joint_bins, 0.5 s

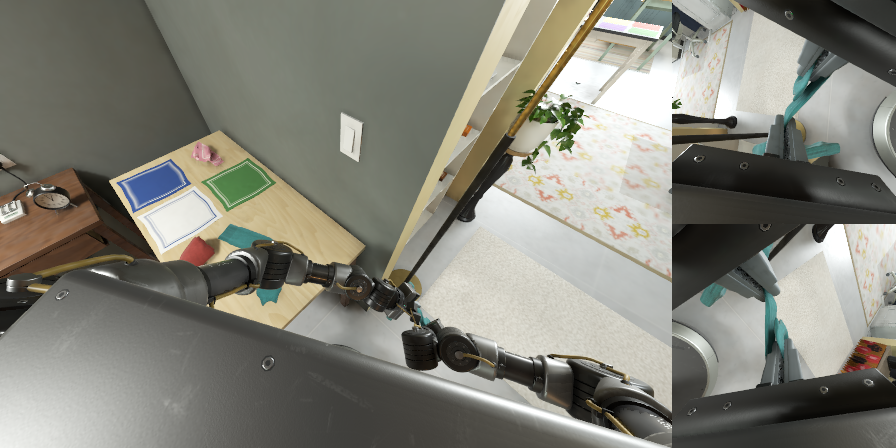R joints 27 34 -92 111 -20 -100 66, 326 -232 791, 46 -38 -80, 49 -65 58, 3. L joints 38 1 -96 74 -13 -27 -13, 386 -184 788, 22 -67 -71, -64 45 -62, 4. Torso joints 874. Base. Head 15 55. Camera 120 19 1559, 55 15 -82, 26 -97 0

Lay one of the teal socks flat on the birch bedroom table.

128 128 128 128 128 128 128 0 128 131 129 134 127 126 129 84 128 128 128 128 128 128
